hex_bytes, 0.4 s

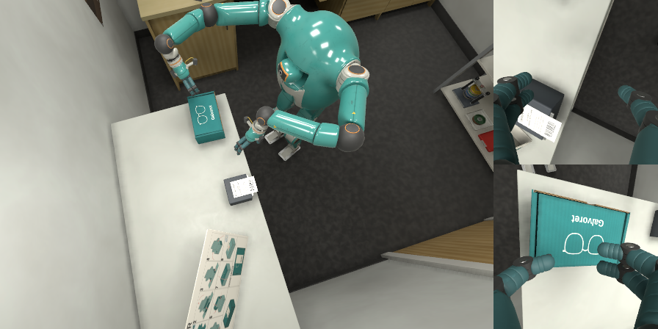R -258 954 658, 33 90 -28, 38 -40 -84, 45, tips 0 -32 131, 12 31 133, -12 31 133. L -4 1006 395, -28 95 -13, 81 31 50, 103, tips 0 61 146, 12 -59 147, -12 -60 147. Base. Camera 1145, -1 96 29, 100 1 0

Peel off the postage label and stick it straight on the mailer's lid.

78F7FE804902770899BD38008437E48007BC7F38007CB7F35F780E7CDB6784987264880079E8028008B87FF8008A77FF800800800
